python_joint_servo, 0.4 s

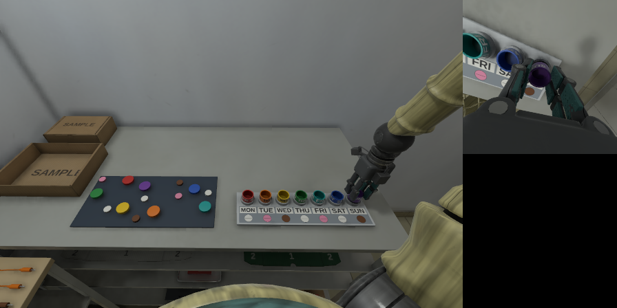R joints 166 31 -48 131 -31 -19 -7, 350 -608 65, 0 1 -100, -32 -95 0, 36. Torso joints 633. Base. Head -24 42. Camera 126 -35 638, 67 -30 -67, -41 -91 0
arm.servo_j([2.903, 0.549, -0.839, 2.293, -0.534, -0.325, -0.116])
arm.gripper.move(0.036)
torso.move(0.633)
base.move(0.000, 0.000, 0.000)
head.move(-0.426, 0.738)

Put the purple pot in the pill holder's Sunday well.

arm.servo_j([2.892, 0.554, -0.836, 2.291, -0.534, -0.317, -0.114])
arm.gripper.move(0.027)
head.move(-0.423, 0.738)
